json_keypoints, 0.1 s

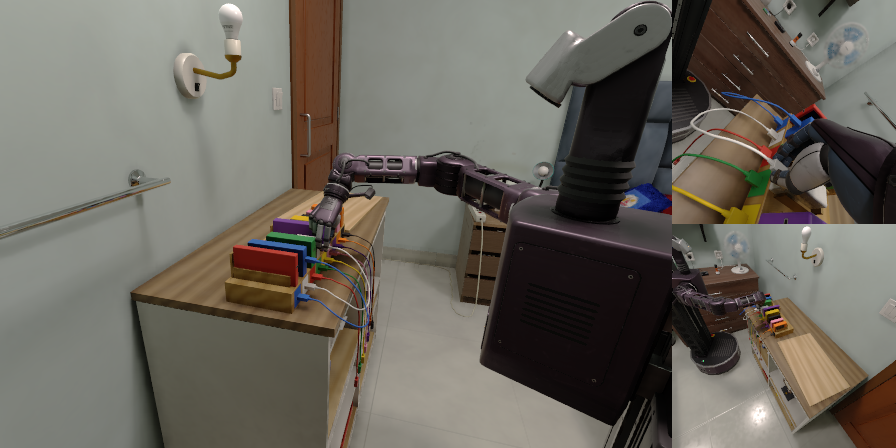R 545 -107 868, 11 7 -99, -30 95 4, 8, tips 12 29 104, 19 49 106, 6 51 106, -9 36 47, -18 35 42. Base. Camera 27 493 1214, 59 -73 -34, -77 -64 3
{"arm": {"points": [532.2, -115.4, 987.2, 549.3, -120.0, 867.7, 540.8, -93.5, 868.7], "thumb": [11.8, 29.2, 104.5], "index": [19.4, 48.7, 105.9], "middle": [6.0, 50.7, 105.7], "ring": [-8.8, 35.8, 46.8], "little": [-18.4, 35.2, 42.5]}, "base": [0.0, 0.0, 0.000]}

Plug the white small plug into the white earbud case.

{"arm": {"points": [536.9, -114.5, 986.9, 553.1, -115.2, 867.6, 547.0, -96.2, 868.4], "thumb": [12.0, 48.3, 96.8], "index": [17.7, 37.1, 101.5], "middle": [5.2, 44.8, 102.6], "ring": [-9.0, 36.0, 46.5], "little": [-18.1, 35.2, 42.4]}, "base": [0.1, 0.0, 0.000]}
